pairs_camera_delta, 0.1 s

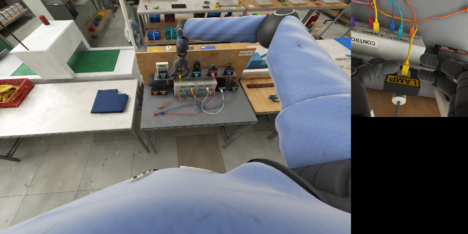R 37 -336 974, -2 41 91, -97 19 -11, 32, tips 0 -28 159, 15 26 160, -15 26 160. Base. Camera 884, 0 -52 -86

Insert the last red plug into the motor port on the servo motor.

position x=-15 y=+23 z=-23 rotation rx=+0.0 ry=-4.0 rz=-7.5 grip=+1 thumb thumb_x=+0 thumb_y=+0 thumb_z=+0 index index_x=+0 index_y=+1 index_z=+0 middle middle_x=+0 middle_y=+1 middle_z=+0 | base forward=+0 left=+0 turn_left=+0.0
